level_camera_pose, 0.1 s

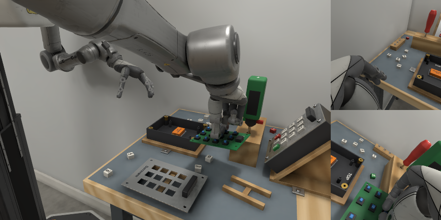R 134 249 475, -1 100 -2, 61 2 79, 0, tips 18 39 123, 19 61 124, 7 47 70, -11 45 62. L -112 250 809, 14 81 -57, -95 -6 -32, 104, tips 9 10 133, 25 -112 135, 6 -113 135, -11 -113 131. Base. Camera 1230, 0 36 93, 100 -1 0
R534562369499600498561502579000t500500500i500500500m500500500r500500500 L472563452514581443405494468104t500500500i500500500m500500500r500500500 B500500500

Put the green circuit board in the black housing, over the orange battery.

R527561380499600498558502582000t501512495i502489494m500500499r500501499
